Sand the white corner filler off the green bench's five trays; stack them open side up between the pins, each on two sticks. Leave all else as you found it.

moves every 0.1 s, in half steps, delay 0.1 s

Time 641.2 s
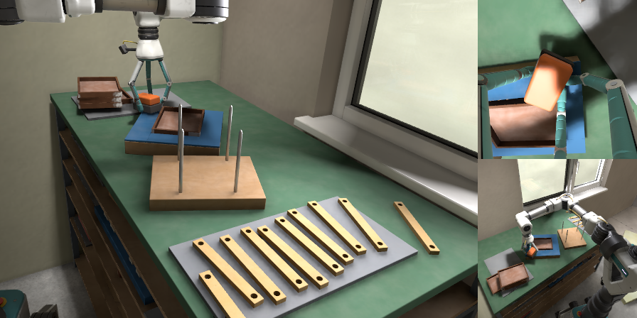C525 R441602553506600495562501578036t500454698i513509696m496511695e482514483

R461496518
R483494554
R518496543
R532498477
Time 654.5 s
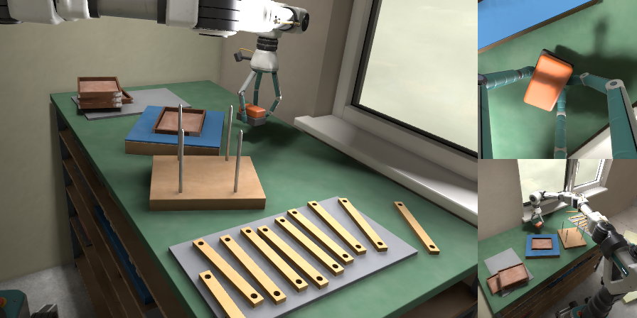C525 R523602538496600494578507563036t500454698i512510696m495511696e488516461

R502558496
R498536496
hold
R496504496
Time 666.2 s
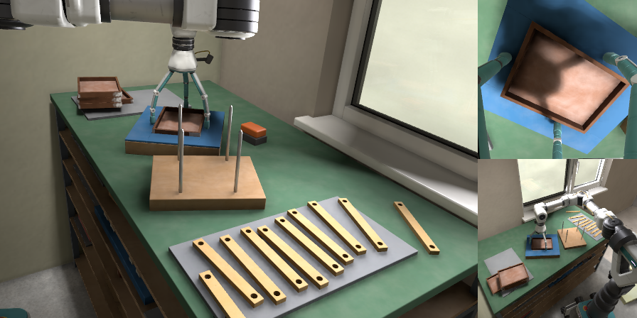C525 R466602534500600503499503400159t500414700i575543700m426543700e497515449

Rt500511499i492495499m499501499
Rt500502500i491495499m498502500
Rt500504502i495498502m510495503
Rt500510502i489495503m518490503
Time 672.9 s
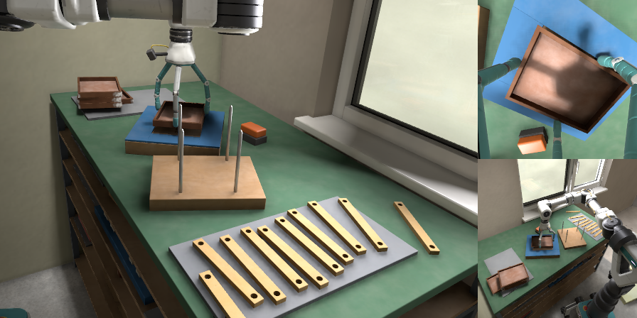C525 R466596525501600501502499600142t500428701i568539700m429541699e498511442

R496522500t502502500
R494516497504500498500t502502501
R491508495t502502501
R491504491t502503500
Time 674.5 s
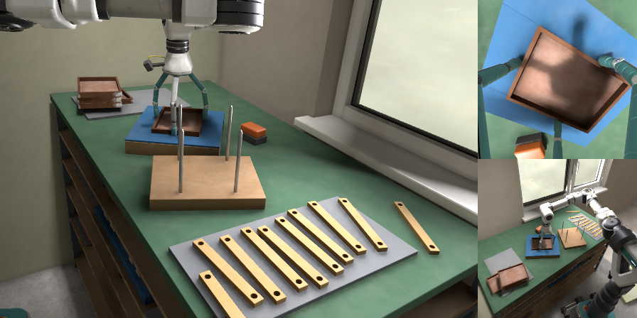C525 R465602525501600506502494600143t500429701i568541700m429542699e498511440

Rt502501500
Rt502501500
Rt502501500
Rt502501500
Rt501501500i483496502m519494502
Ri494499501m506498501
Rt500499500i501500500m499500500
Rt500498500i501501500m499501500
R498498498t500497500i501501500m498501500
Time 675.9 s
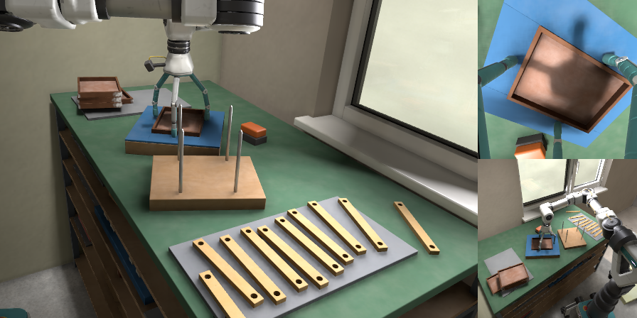C525 R465602525501600505502495600162t500417701i576545700m422546699e498511440

R498498498t500493498i499499500
Rt500501500i499499500
Rt500506501m501499500
Rt500507501
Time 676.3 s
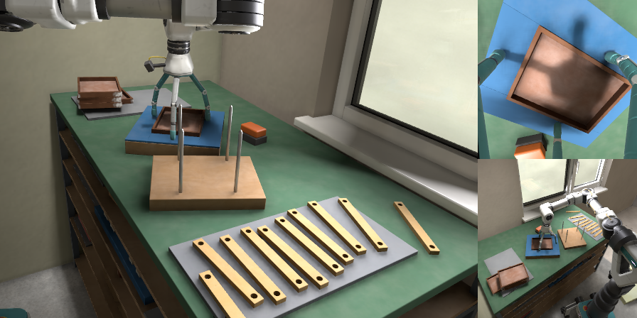C525 R465602525501600506502494600173t500403699i578545700m421546700e498511440

hold
Rt500503501
hold
R498488498t500507500i496497500m504497500
R498470498t500512500i491495500m509495500
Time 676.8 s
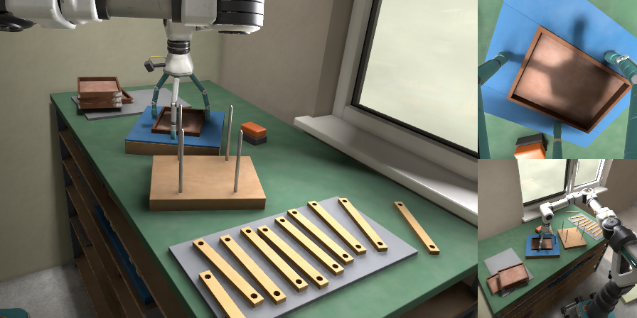C525 R465602525501600506502494600168t500409700i578545700m422545700e498511440

R510454501500506500500t500511500i490495500m510494500
R533442505498514500500t500511500i491495500m509495500
R563448512498526500500t500511500i491494500m509495500
R590466520498536500500t500511500i491494500m510495500
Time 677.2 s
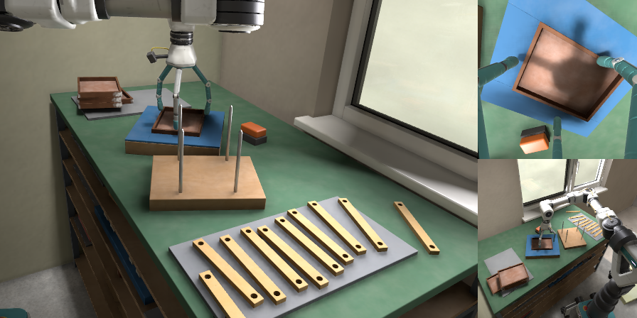C525 R468596525501600505506495600138t500425700i566538700m434538700e498510439

R609482524498542502500t500511500i491495500m510495500
R617492526498546502500t500511500i490495500m510494500
R621496525498546500500t500511500i490495500m510494500
R619498525498546500500t500504500i490494500m509494500
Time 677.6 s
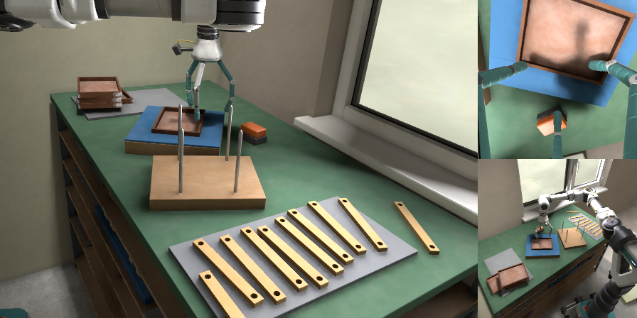C525 R486593529500600503530497595109t500441700i553531700m447531700e498509439

R619500525498546500500t500505500i496498500m504498500
R619502525498548500500t500500499i500500499m500500499
R615506524498546500500t500506500i495497500m506497500
R608510522498544500500t500502500i498499500m502499500
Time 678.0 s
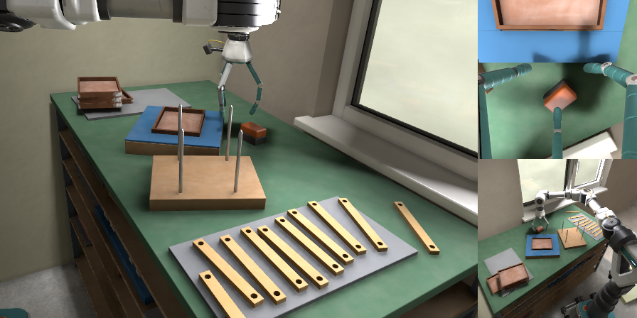C525 R506593534500600501554499584097t500445699i548528699m453527699e498511443

R592512520498538500500t500505500i495497500m505497500
R570510514498530498500t500499500i501500500m498501500
R545506508500518498500
hold
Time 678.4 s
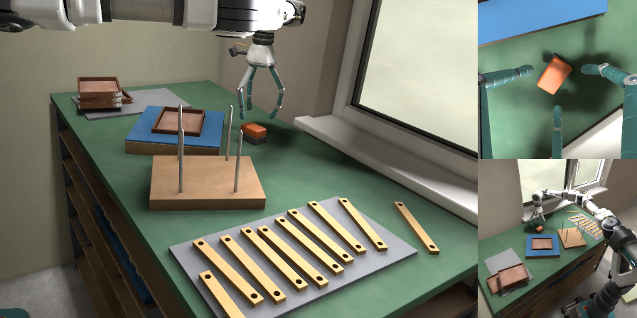C525 R521596537499600500570501571089t500449699i544525700m456526700e496514450

hold
hold
hold
R498512496500504500500
R497528494500506500500
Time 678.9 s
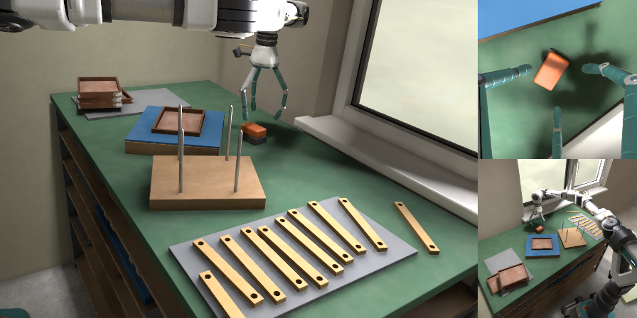C525 R523596538500600500572500570092t500448700i545526700m455526700e496514451

R497550494500506500500
R496564496500504500500
R496568496
R496562496
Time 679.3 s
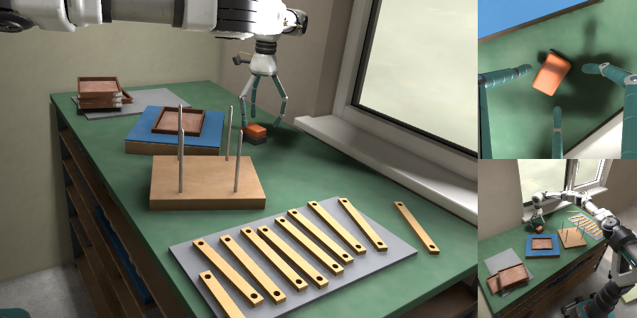C525 R523603537500600500574500567092t500448700i545526700m455526700e496515452

R498548498
R498536498
R498520498
hold
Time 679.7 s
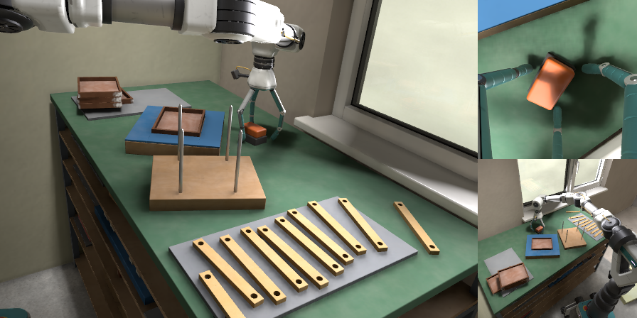C525 R523612537500600500574500567092t500448700i545526700m455526700e495517454

hold
hold
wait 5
Rt500506500i495497500m505497500
Rt500511500i490495500m510494500
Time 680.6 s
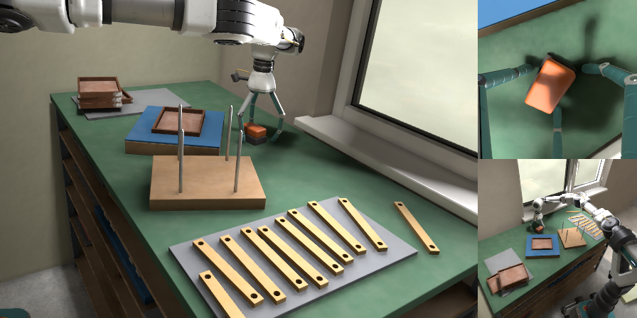C525 R523614537500600500574500567091t500448700i545526700m455526700e495518454

Rt500512500i490494500m510494500
Rt500512500i490494500m510494500
Rt500499500i490494500m510494500
Ri500500499m510494500
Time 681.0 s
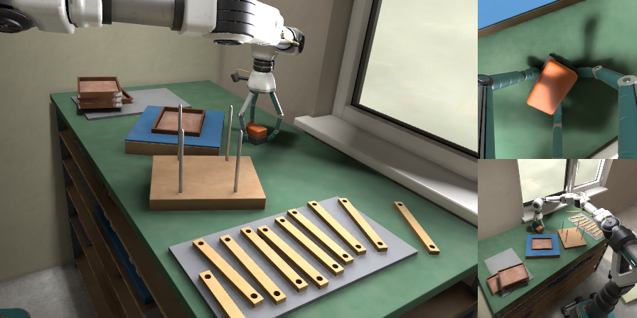C525 R523614537500600500574500567066t500460700i533520700m467520700e495518454

Ri503500500m510493500
Rt500501500i499499500m506496500
Rt500514497i482490496m511492496
Rt500527494i468481490m523485490
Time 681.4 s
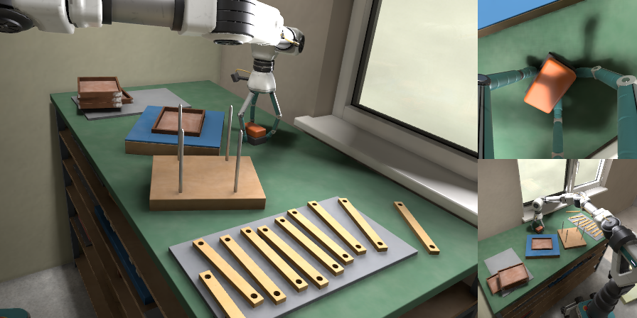C525 R523614537500600500574500567060t500456700i531518700m476515700e495518454

Rt500536491i465477486m532478485
Rt500535491i479478491m525475488
Rt500534491i493478495m512475492
Rt500533492i485480492m514479491
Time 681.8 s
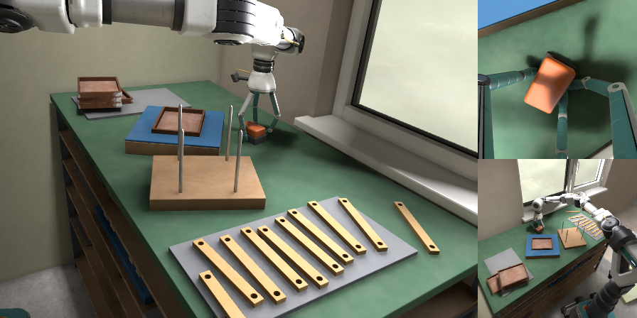C525 R523614537500600500574500567037t500458699i508515694m494515694e495518454

hold
hold
R498476498
R498454498500502500500i486480492m515480491
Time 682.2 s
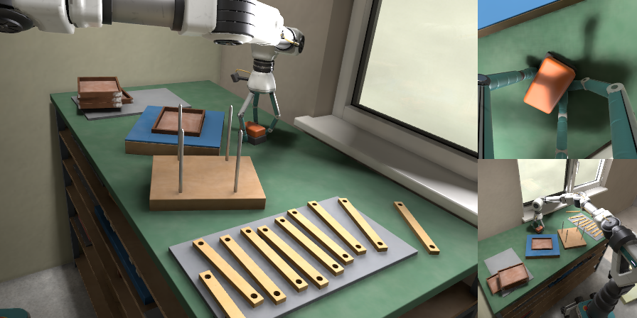C525 R523614537500600500574500567036t500458699i506515694m494515694e495518454

R496422498500506500500
R496404496500512500500
R492412499498522500500
R490436499498534500500
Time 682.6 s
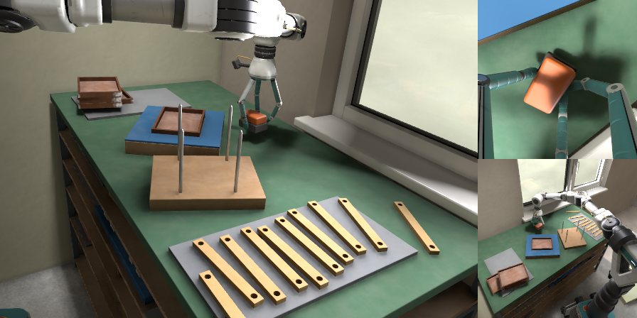C525 R523602538500600500577500564036t500458699i505515694m495515694e496516452

R488460501496542500500
R488472501496548500500
R488478499496548500500
R488478501498548500500
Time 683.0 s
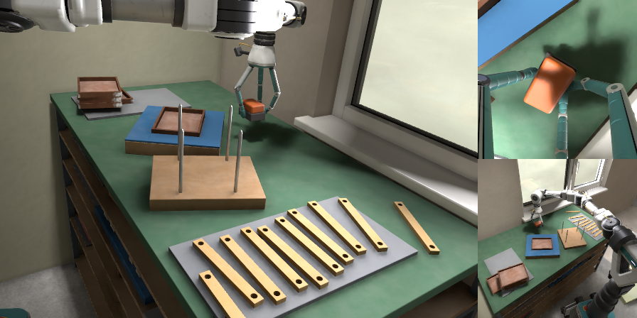C525 R521596538499600498590501544036t500458699i505515694m495515694e496515452

R486480501498548502500
R486482501498548502500
R484486499498548502500
R482488502498548502500
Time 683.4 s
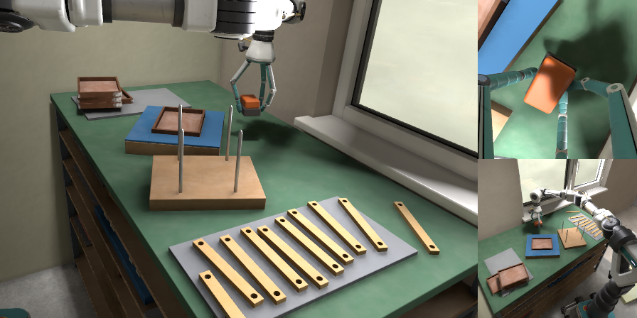C525 R519593538498600497598503518036t500458699i505515694m495515694e496515453

R480492502500548502500
R480494502500548502500
R480496502500548502500
R480496502500548504500
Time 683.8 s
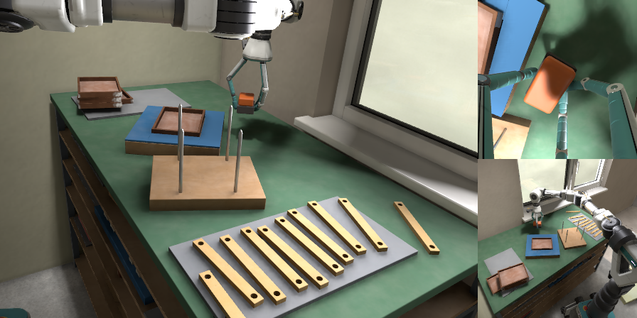C525 R516593539496600498599504491036t500458699i505515694m495515694e496515453

R480496502498548504500
R480496502498548504500
R478496502498548502500
R478496502500546502500
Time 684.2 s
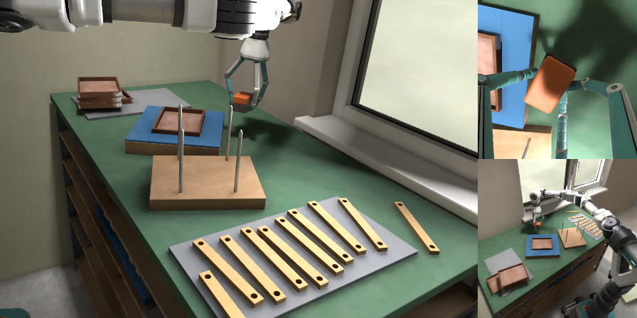C525 R513593540493600498593506464036t500458699i505515694m495515694e496515453

R480496502500546502500
R480496500500548504500
R478496500500548504500
R478496502500548504500
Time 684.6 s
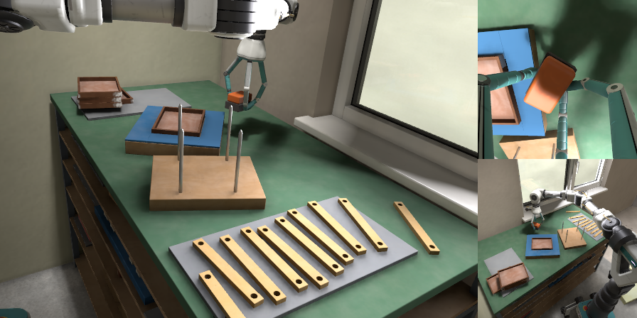C525 R510593541492600500580507440036t500458699i505515694m495515694e496515453

R478496502500548502500i486480491m514479491
R478496502498548502500
R478496502498548504500
R480500502500546504500
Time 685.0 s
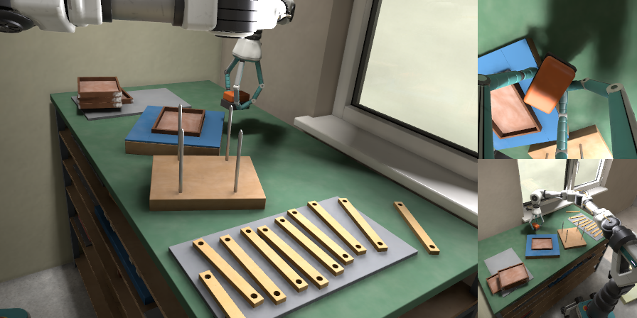C525 R507593542491600502560507421036t500458699i505515694m495515694e496514451

R484522499500536502500
R488546499500526502500
R492554499
R496546498
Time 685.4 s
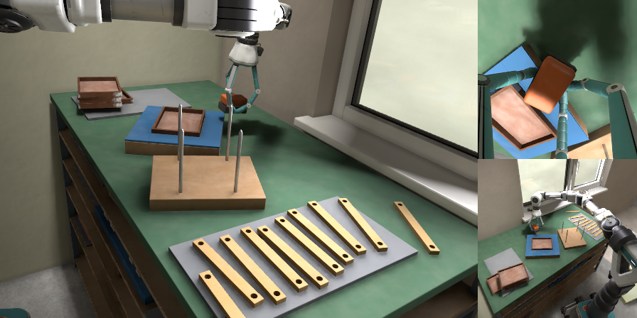C525 R504597542489599504543508410036t500458699i505515694m495515694e496514451

R498526498
hold
R498502496
hold
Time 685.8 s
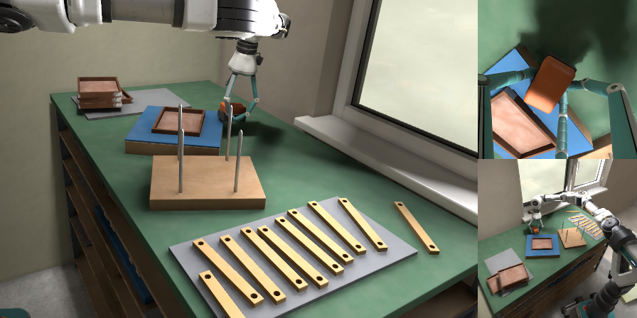C525 R504602542489599504542508409036t500458699i505515694m495515694e496515451

hold
hold
R484494522504488496500
R468494543506478495500
R440494550506478495500
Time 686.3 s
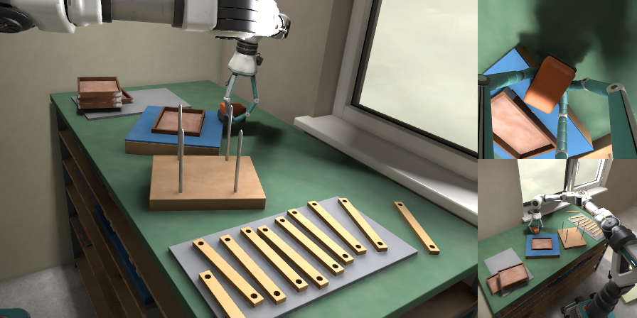C525 R504603543490599504543508410036t500458699i505515694m495515694e496515452

R428498529
R443498473502494498500
R474496430
R516496458
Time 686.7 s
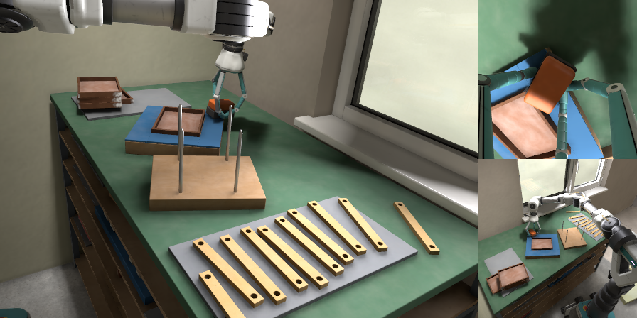C525 R495603548491599506552509415036t500458699i505515694m495515694e495517455

R538494517
R513496553
R474498541
R462496477
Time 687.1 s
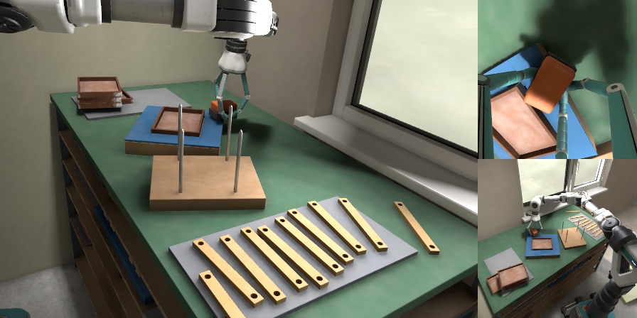C525 R498603547491599506552510415036t500458699i505515694m495515694e495516454

R480494432
R519494460
R538496517
R513496553
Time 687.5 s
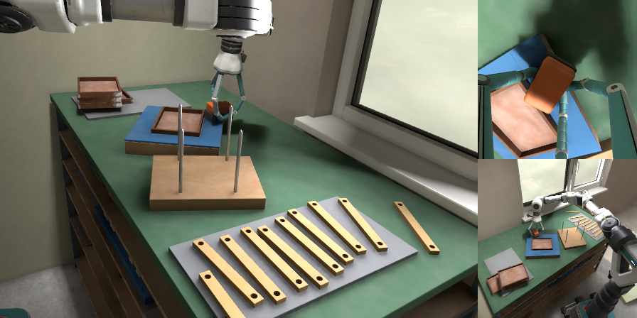C525 R495603542492599506552509415036t500458699i505515694m495515694e497514449

R474498541
R462496477
R478494430
R518496458
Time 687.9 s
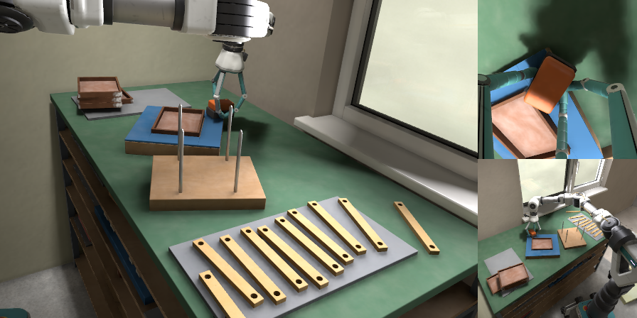C525 R494603548491599505552509415036t500458699i505515694m495515694e495517455

R538494519
R513496555
R474498541
R462498477
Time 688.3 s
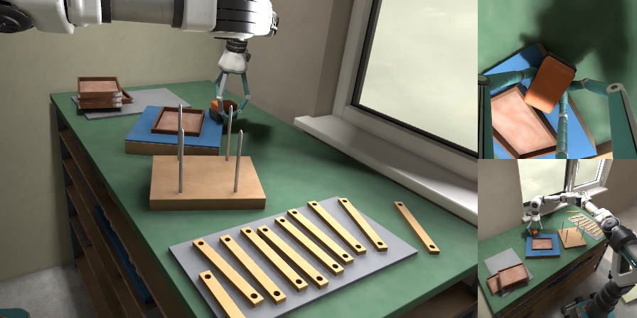C525 R498603547491599506552510415036t500458699i505515694m495515694e495517454

R480494430
R518494458
R538494519
R513496553
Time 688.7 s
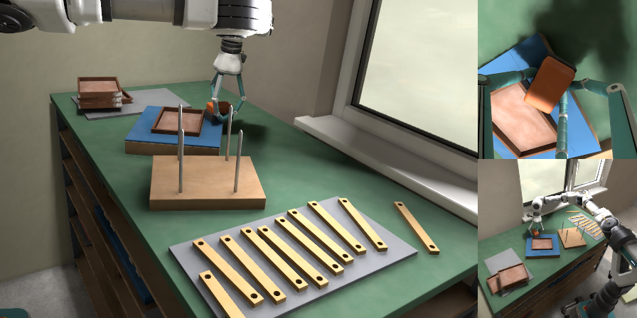C525 R495603542492599506552509415036t500458699i505515694m495515694e497513449

R472498543
R462498477
R478494432
R518494458
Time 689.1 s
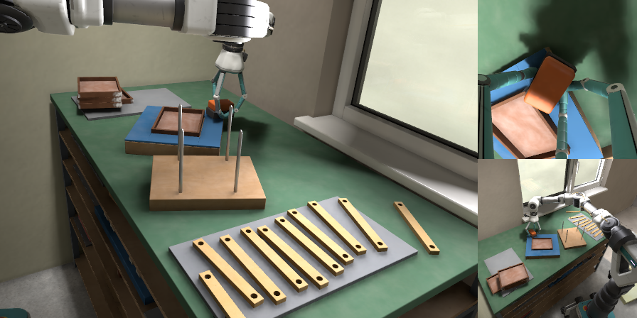C525 R494603548491599505552509415036t500458699i505515694m495515694e495517455

R538494517
R513496553
R474500541
R462498477
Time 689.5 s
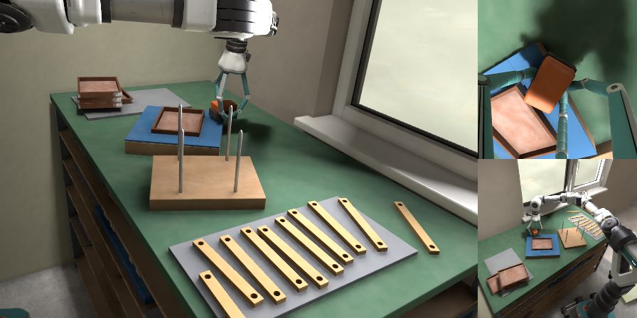C525 R498603547491599506552510415036t500458699i505515694m495515694e495516454

R478494432
R519494460
R538494519
R513496553
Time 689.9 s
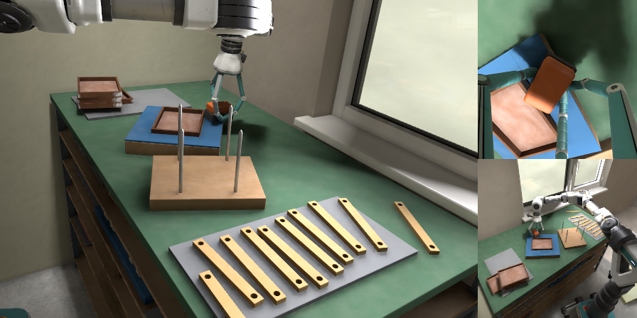C525 R495603542492599506552509415036t500458699i505515694m495515694e497513449

R474498541
R462496477
R478494430
R518496458
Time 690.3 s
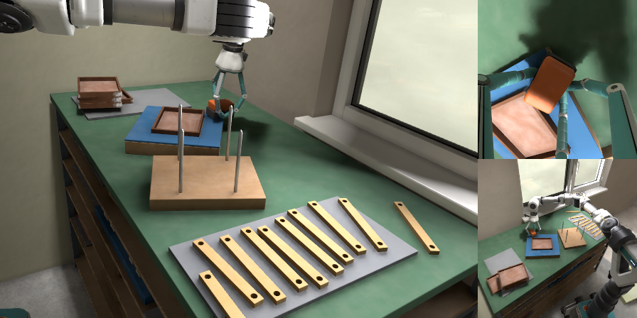C525 R494603548491599506552509415036t500458699i505515694m495515694e495517454

R538494519
R513496553
R474498541
R462498477
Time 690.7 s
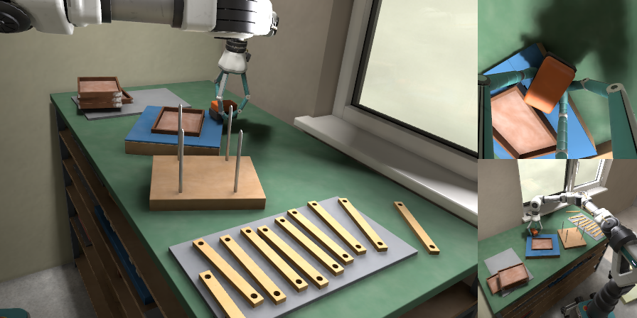C525 R498602547491599506552510415036t500458699i505515694m495515694e495517454

R478494432
R519494460
R538494519
R515496553
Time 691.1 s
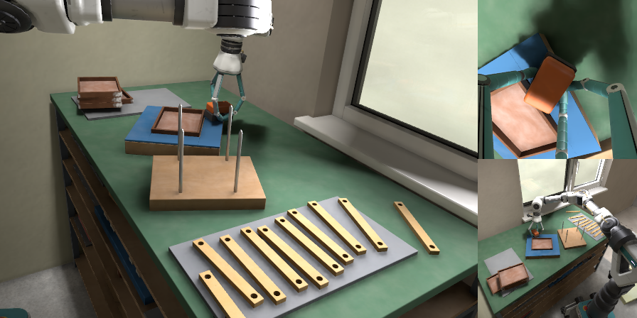C525 R495602542492599506552509415036t500458699i505515694m495515694e497513449

R474500541
R462498477
R477494428
R513494445500500500500
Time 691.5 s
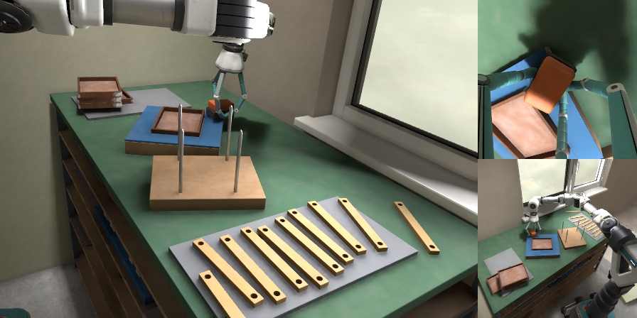C525 R494603548491599505552509415036t500458699i505515694m495515694e495517454

R529494491
R515496529
R484498528
R469498491
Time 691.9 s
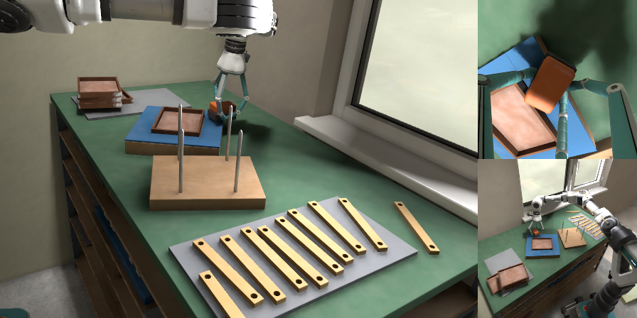C525 R497602544491599505552509415036t500458699i505515694m495515694e496514451

R478494462500502500500
R529496467498512500500
R569494490496522504500
R573496506496522504500
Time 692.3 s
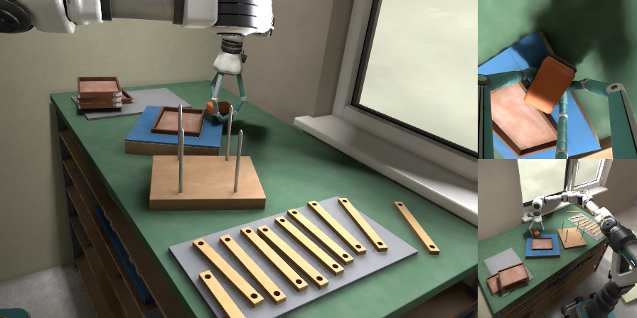C525 R495603541491599505550509414036t500458699i505515694m495515694e497513449

R545496506
hold
hold
R500494498500500498500
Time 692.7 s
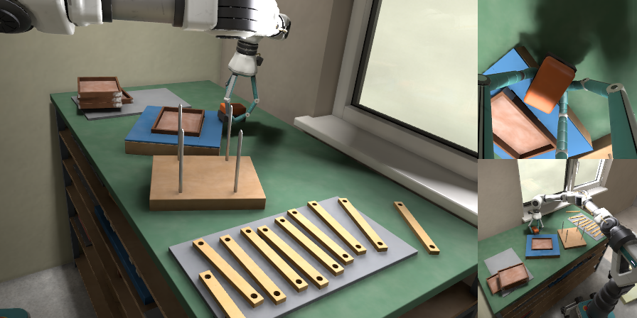C525 R504603542489599504542508410036t500458699i505515694m495515694e496515451

hold
hold
hold
R480496522502488498500
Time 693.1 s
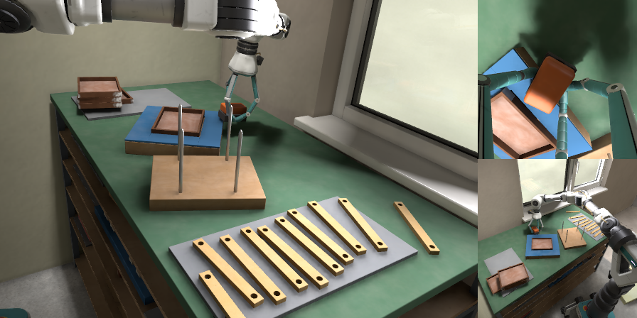C525 R505602542490599504542508410036t500458699i505515694m495515694e496515451

R462496544504476498500
R436496550504476498500
R424498529
R441496473
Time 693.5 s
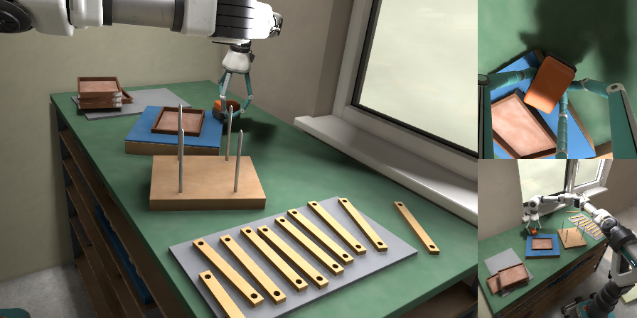C525 R498603548490599504551509415036t500458699i505515694m495515694e495518455

R474498430
R517496460
R538494517
R513494553
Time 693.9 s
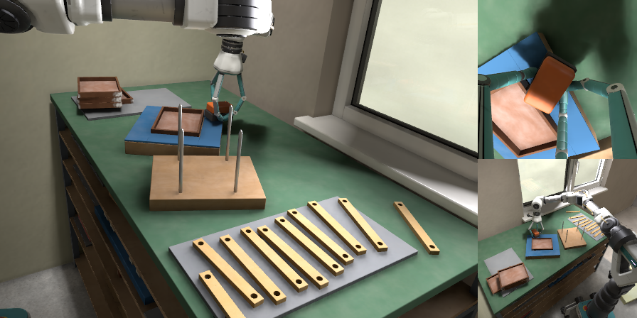C525 R495602543491599505552509415036t500458699i505515694m495515694e496514450

R473498539
R460498478
R480496432
R519496460
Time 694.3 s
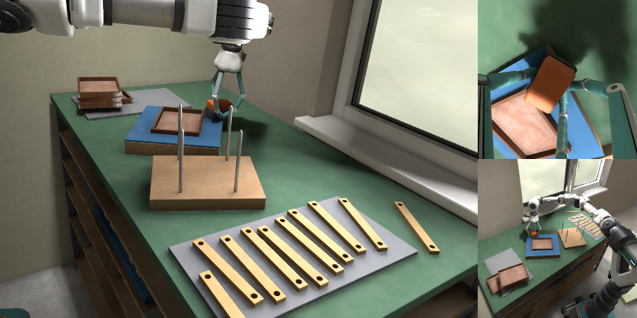C525 R494603547491599504552509415036t500458699i505515694m495515694e495518455

R538494517
R513494551
R473498539
R460498478
